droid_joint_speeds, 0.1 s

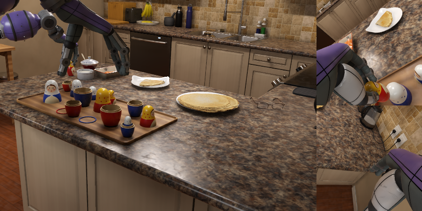R joints 42 116 23 117 112 -79 35, 376 -311 355, 0 0 -100, 100 0 0, 96, tips 15 -12 123, 21 106 124, 4 106 125, -13 107 122. L joints 82 93 -45 85 74 -69 28, 452 612 163, 0 -1 -100, -83 -55 0, 16, tips 15 -29 124, 24 -59 125, 7 -60 125, -10 -43 56. Torso joints 435. Base. Camera 247 -991 523, 35 88 -33, 93 -36 4

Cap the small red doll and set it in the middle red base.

[0.00, 0.00, 0.00, 0.00, 0.00, 0.00, 0.00, 0.00, 0.000, 0.000, 0.000, 0.000, 0.000, 0.000, 0.000, 0.000, 0.000, 0.000, 0.000, 0.000, -0.06, -0.21, 0.03, -0.76, 0.00, 0.16, -0.47, 1.00, 0.000, 0.000, 0.000, 0.000, 0.000, 0.000, 0.000, 0.000, 0.000, 0.000, 0.000, 0.000, 0.000, 0.000, 0.000, 0.00]
